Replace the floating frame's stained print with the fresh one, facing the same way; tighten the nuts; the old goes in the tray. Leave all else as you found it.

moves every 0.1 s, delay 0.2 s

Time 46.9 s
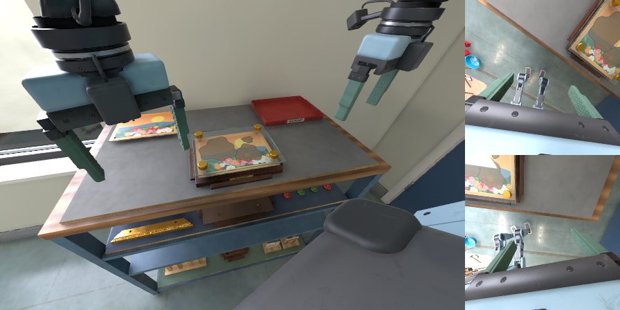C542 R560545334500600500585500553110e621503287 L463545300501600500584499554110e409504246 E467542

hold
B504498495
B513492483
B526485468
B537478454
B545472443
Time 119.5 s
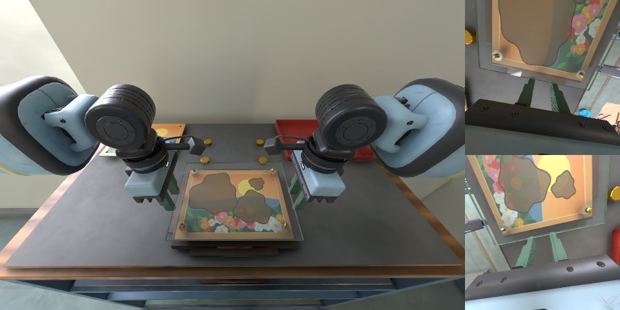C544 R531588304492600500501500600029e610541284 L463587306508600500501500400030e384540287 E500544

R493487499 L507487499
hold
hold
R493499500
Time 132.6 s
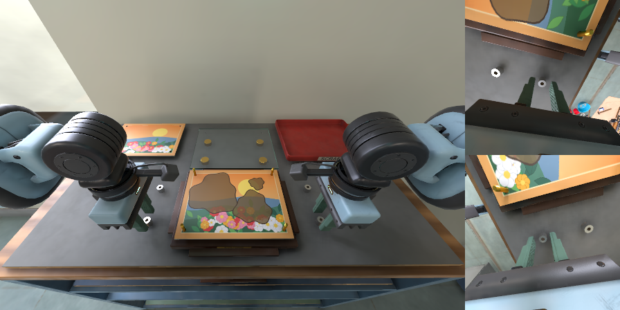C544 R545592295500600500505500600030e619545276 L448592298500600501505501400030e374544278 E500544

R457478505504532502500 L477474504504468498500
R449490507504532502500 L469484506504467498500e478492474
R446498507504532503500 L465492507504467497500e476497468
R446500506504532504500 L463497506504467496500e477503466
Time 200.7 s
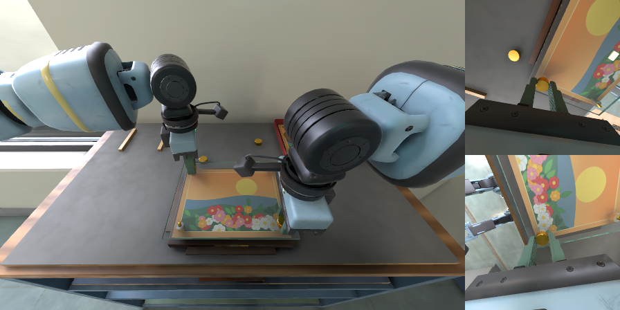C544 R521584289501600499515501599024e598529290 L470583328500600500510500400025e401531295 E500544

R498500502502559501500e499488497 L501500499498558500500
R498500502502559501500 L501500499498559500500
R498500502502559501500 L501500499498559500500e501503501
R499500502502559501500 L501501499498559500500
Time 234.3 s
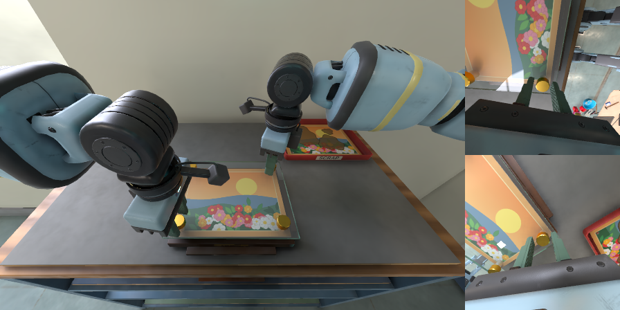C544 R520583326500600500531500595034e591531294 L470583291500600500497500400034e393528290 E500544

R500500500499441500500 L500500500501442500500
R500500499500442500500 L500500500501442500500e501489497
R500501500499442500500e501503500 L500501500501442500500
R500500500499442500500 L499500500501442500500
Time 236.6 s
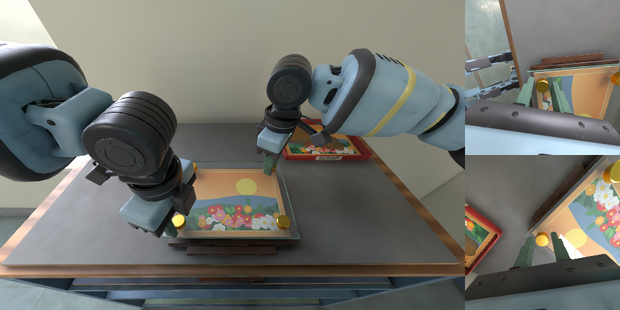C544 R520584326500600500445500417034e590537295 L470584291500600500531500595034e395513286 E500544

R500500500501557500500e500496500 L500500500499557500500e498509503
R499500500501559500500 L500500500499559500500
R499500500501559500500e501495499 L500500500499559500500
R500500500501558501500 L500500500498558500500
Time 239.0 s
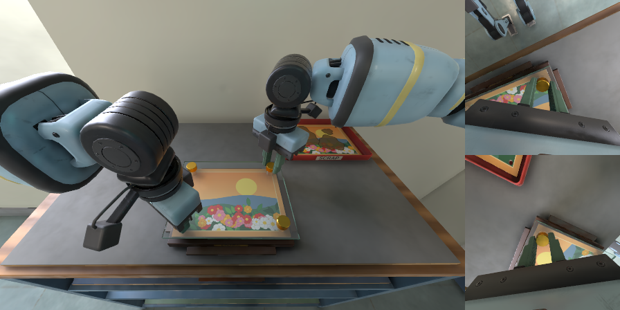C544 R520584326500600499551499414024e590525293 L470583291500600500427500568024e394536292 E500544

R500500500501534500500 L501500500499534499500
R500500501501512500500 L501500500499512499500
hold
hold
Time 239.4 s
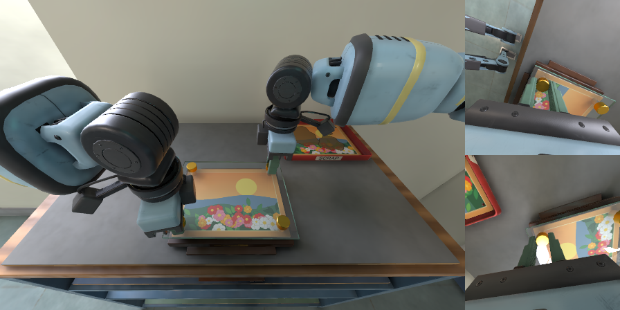C544 R520584326500600500490500400024e589522292 L470584291500600500481500598024e394539292 E500544

R500500500500475500510 L501500500500475500510
R500500500500450500500 L501500500501450500500
R500500500500442500500e501506501 L501500500501442500500e499491498
R500500500500442500500 L500500500501441500500
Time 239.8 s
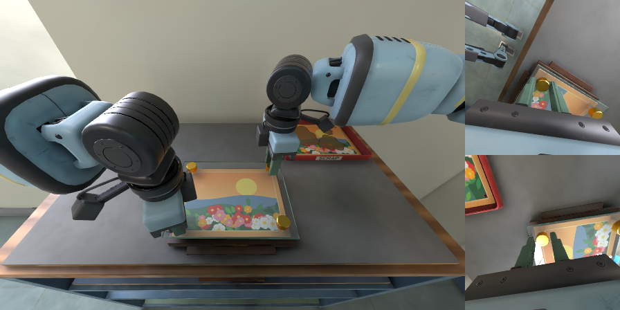C544 R520584326500600500516500401034e590523293 L470584291500600500457500590034e394539292 E500544

R500500500499442499500 L499500500501441500500
R500500500499441499500e499506502 L500500500501442500500e498492499
R499500500499441500500 L500500500501442500500
R500500500499441500500 L500500500502441500500
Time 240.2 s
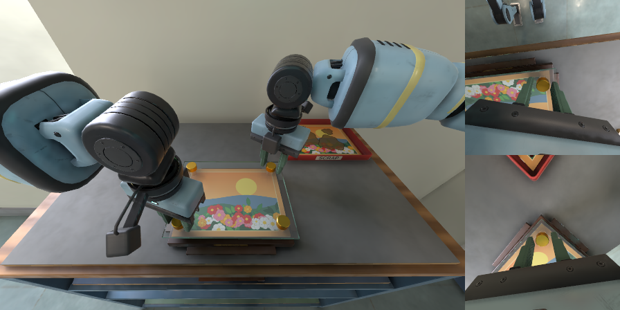C544 R520584326500600500586500450034e590526293 L470584291500600500403500523034e394536292 E500544

R500500500499441500500e500505501 L500500500502441500500e500492499
R500500500500442499500 L499500500501441500500
R500500500500442499500 L499500500501441500500e501490498
R500500500499441500500 L500500500501441500500
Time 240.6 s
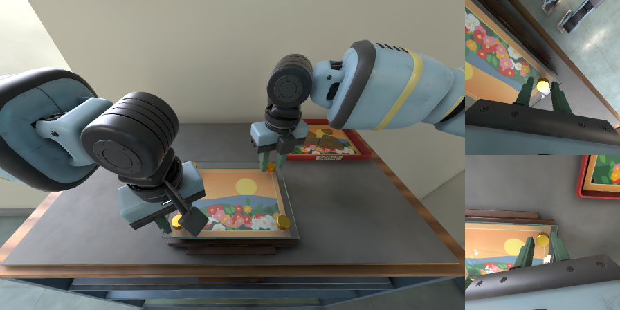C544 R520584326500600500593500536034e590529294 L470584291500600501421500439034e394532291 E500544

R500500500499441500500e499503501 L500499500501442500500
R500500500499442499500 L500500500501442500500
R500499500499442499500 L500500500501441500500e499488497
R500500500499441500500 L500500500501441500500
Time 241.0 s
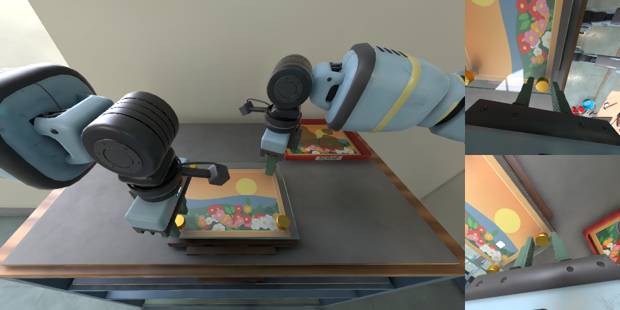C544 R520584326500600500530500595034e591531294 L470584291500600500498500400034e394529291 E500544

R500500500499441500500e501504500 L500499500501441500500
R500500500499446500500 L500500500501446500500
R500500500500466500500 L500500500501466500500
R500501500500488500500
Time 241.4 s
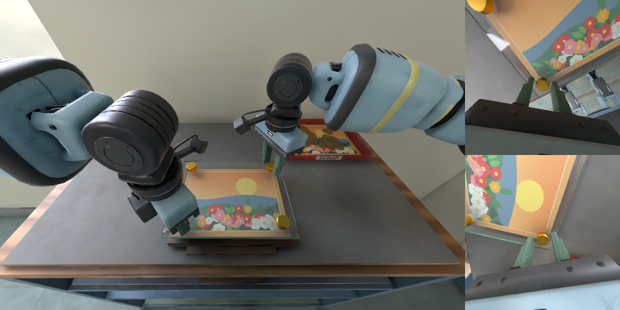C544 R520584326500600500445500584034e590533295 L470583291500600500577500436034e394524289 E500544

hold
L500500500500500500500
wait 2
R500500500501519500481 L500500500499521500481
R500500500501538500500e500495499 L500500500499541500500e499504501
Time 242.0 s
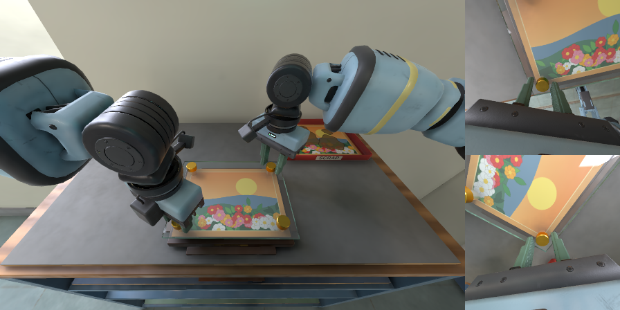C544 R520584326500600500430500571034e590534295 L470583291500600500588500452034e394523289 E500544

R500500500500545500500 L500500500499547500500
R500500500501545500500 L500500500499548500500
R500500500501545500500e500495499 L500500500499548499500
R500499500501546501500 L500500500499548499500
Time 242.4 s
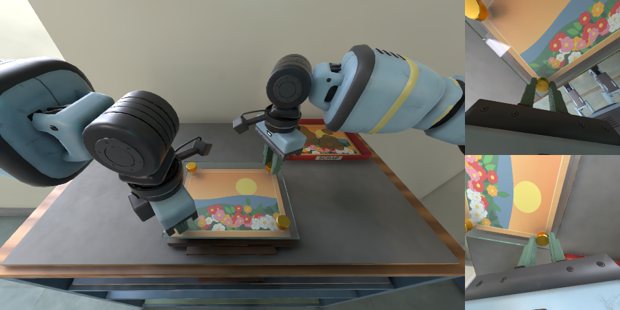C544 R520584326500600500468500595024e590533295 L470583291499600500555500417024e394525290 E500544

R500499500501546501500 L500500500498548500500e499505501
R500499500501545500500 L500500500498548501500
R500499500501545500500e500495499 L500500500499548500500
R500499500501545500500 L500500500498547500500
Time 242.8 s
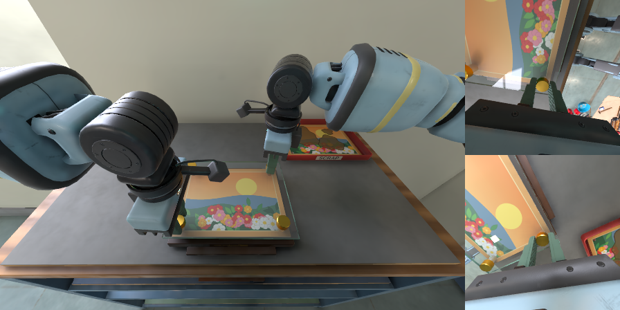C544 R520584326500600500536500593024e591532294 L470583291500600501485501401024e394528290 E500544

R500499500501545500500e499493499 L500500500498547500500
R500499500501545500500 L500500500499548500500
R500499500501545500500 L500500501499548500500e502504501
R500499500501544500500 L500500501499547500500
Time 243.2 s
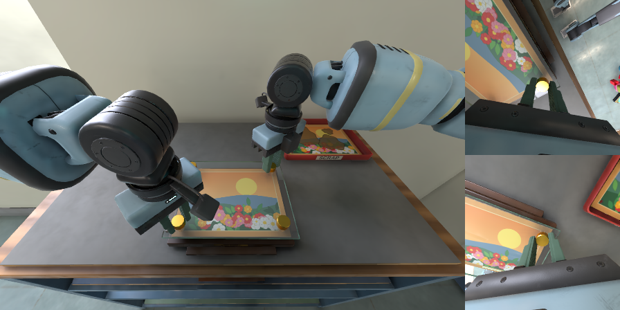C544 R520584326500600500587500549024e590529294 L470583291500600500424500436024e393532291 E500544

R500499500501536500500 L501500501499539500500
R500499500500527500500e500496499 L501500501500529500500
R500499500500521500500 L501500500500521500500
R500499501500516500500 L500500500500516500500
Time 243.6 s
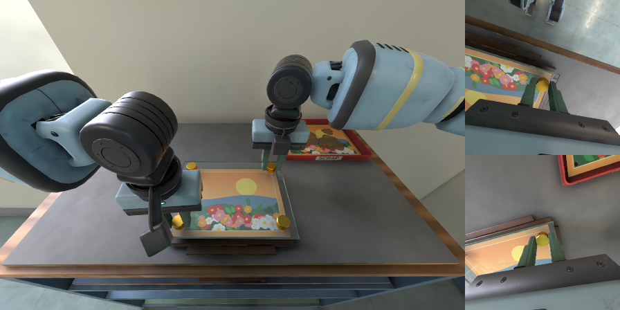C544 R520584326500600500599500489024e590528294 L470584291500600500400500497024e393535292 E500544

R500499500500510500500 L501500500500509500500
R500499500
hold
hold
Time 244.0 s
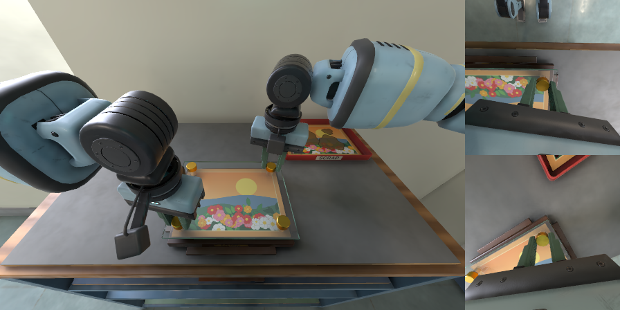C544 R520584326500600500594500467025e590527293 L470584291500600500402500521025e394536292 E500544

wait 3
R500498500
hold
hold
L501500500500510500500
L501500500500520500500e499499500
L501500500500520500500
L501500500499515500500
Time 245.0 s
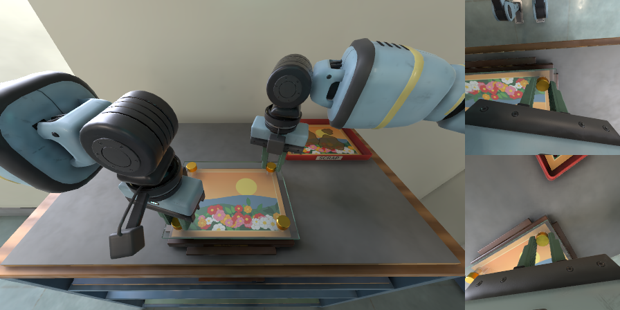C544 R520584326500600500594500466025e590527293 L470584291500600500405500532025e394536292 E500544

L501500500499509500500
L501500500500503500500
hold
hold
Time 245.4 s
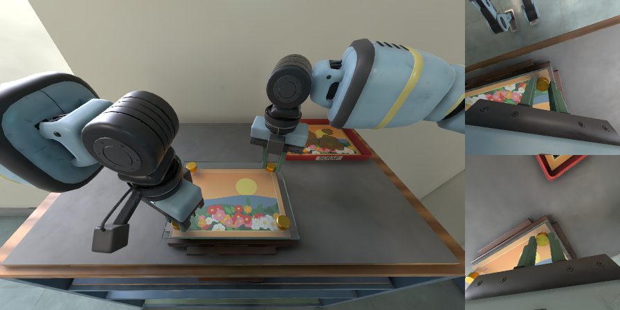C544 R520584326500600500594500466025e590527293 L470584291500600500413500550025e394536292 E500544

L501500500500510500500
L501500500500520500500
L501500500500520500500
L501500500500515500500
L501500500500509500500
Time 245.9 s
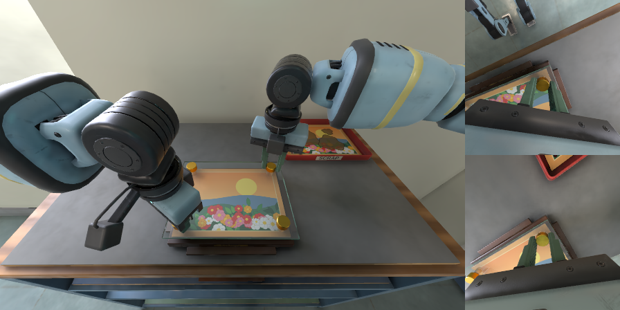C544 R520584326500600500594500466025e590527293 L470584291500600500422500562025e394537292 E500544

hold
hold
L501500500500510500500
L501500500499520500500e498499500
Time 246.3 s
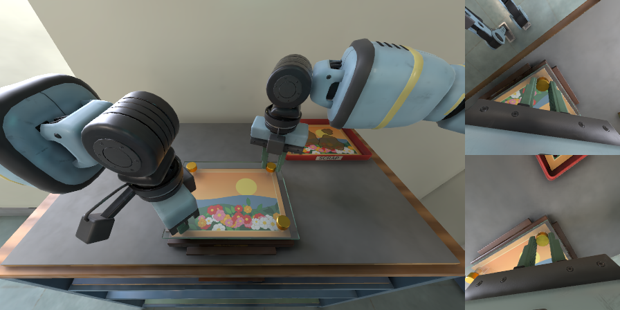C544 R520584326500600500594500466025e590527293 L470584291500600500432500573025e394538292 E500544

L501500500499520499500
L500500500500516499500
L500499500500509500500
hold
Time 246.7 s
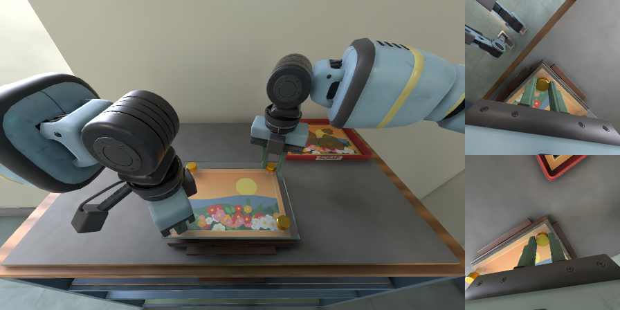C544 R520584326500600500594500466025e590527293 L470583291500600500449500586025e394538292 E500544

hold
hold
hold
R500498500501511500500 L500499500500512500500
R500498500501521500500e499494499 L500499500500521500500
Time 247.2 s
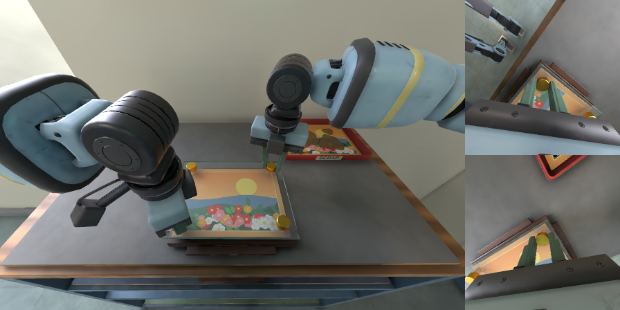C544 R520584326500600500594500466025e590527293 L470583291500600500455500589025e394538292 E500544

R500498500500521500500 L500500500500521500500
R499499500500516500500 L500500500500516500500
R499499500500509500500 L500500500500509500500
hold
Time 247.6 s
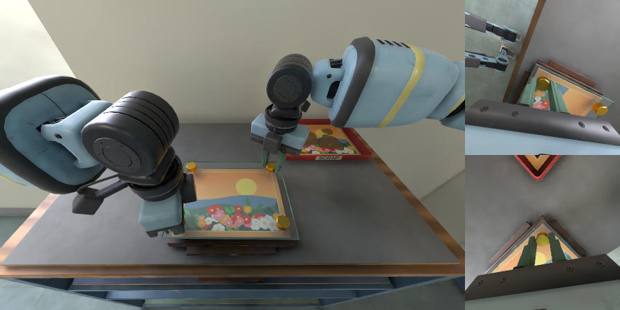C544 R520584326500600500583500444025e590526293 L470584291500600500479500598025e394539293 E500544

L499500500500501500500
hold
R499499500500500501540 L499500500500501500540
R499499500500500501540 L499500500500501500540
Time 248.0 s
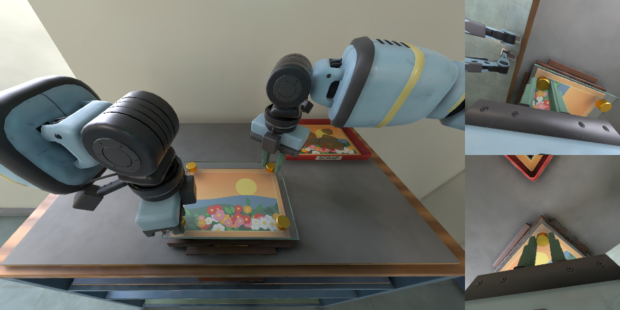C544 R520584326500600500580500439024e590526293 L470584291500600500484500599025e394539293 E500544

R500500499500500500538 L499500500500500500540
L500500500500500500527
hold
R500500500
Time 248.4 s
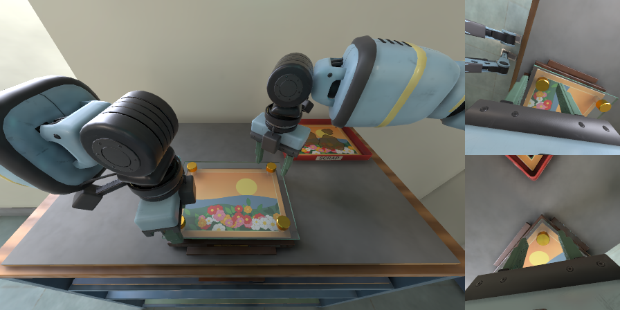C544 R520584326500600500579500439067e590526293 L470584291500600500484500599065e394540292 E500544

R500499500 L500498500
R500492500 L500492500
R500484500500497500500 L500485500500497500500
R500477499500486500500 L500482500500482500500
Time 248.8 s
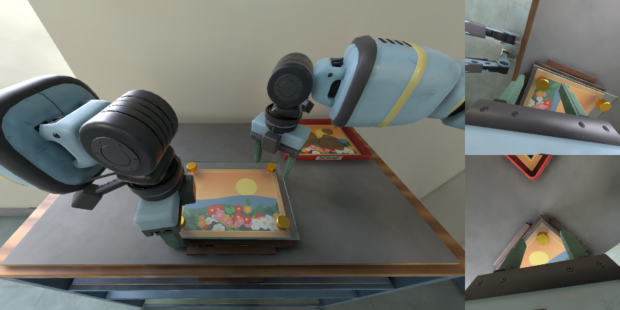C544 R520583326500600500579500439069e590526293 L470583291500600500485500599070e394539292 E500544

R500472498500474500500 L500481500500465500500e500482498
R502470496499467500500e499492498 L499480500501456500500e499478496
R504469493499465500500e502489495 L497480500501454500500e498479495
R506471489499465500500 L495481500501453501500e497481494
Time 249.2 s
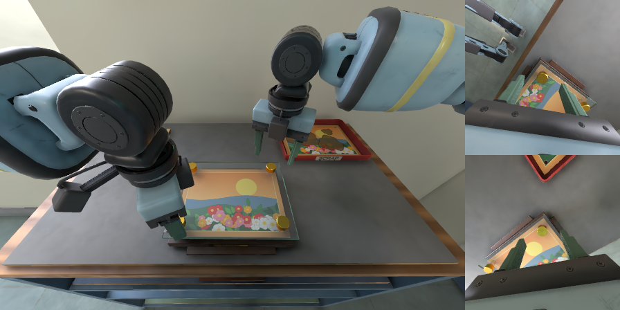C544 R520573325500600500593500463069e590523292 L470575292501600500451500587070e394535292 E500544

R508471486500465500500 L494479501501453500500e497479492
R512478482500464500500 L493481500501453500500e493482491
R513482478500464500500 L491481500501453500500e492481489
R515488475499465499500 L489483500501453500500e490482487
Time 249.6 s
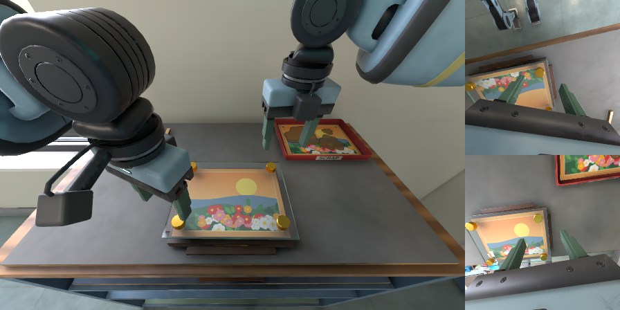C544 R524560320499600500599501516069e593518290 L468566291500600500406500534070e393525289 E500544

R516493474499465499500 L487484500501453500500e489484486
R517497473499464500500 L485487500500453500500e488486485
R517499473499464500500 L483489501500453500500e486488484
R517500473499465500500 L481491501501453500500e485491483
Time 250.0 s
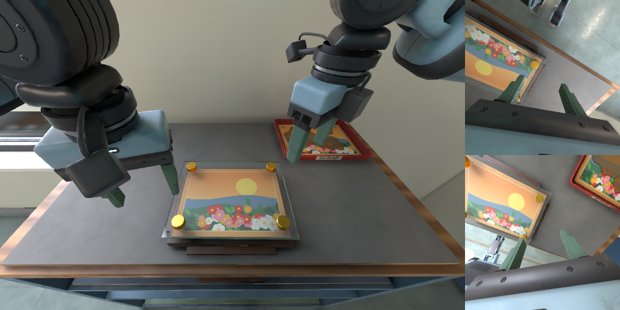C544 R531555309500600500576500565069e600518285 L463558291500600500407500464070e388517284 E500544

R516500472499465500500e520499485 L480494500501453501500e484492482
R516500474500467500500e518497484 L480496500501455501500e485494483
R514500477500470500500e516502487 L482497500501457500500e486496484
R511500482499477500500 L485499500500465500500e489498487
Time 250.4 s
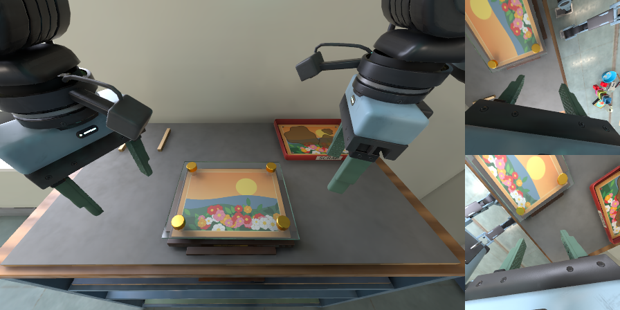C544 R538555297500600500531500595069e609520280 L454555292500600500454500411070e381513276 E500544

R507500488499485499500 L489500500500476500500
R504500494500492499500 L494500500500488500500
hold
hold
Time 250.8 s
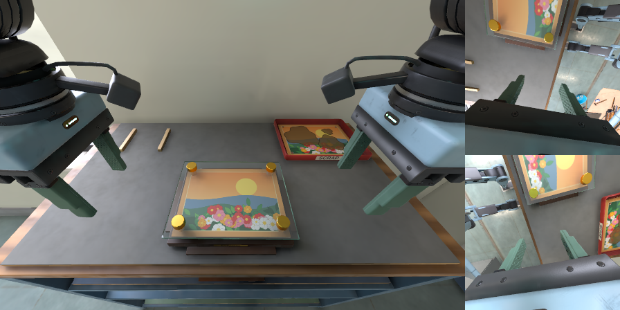C544 R542555290500600500501500600069e615521275 L449555292500600500498500400070e376512270 E500544

hold
hold
hold
R499501501
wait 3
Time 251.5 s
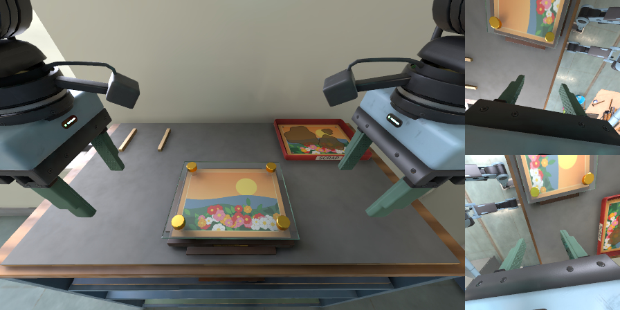C544 R542555290500600500500500600069e615521275 L448555292500600500499500400070e376512270 E500544

hold
hold
hold
hold
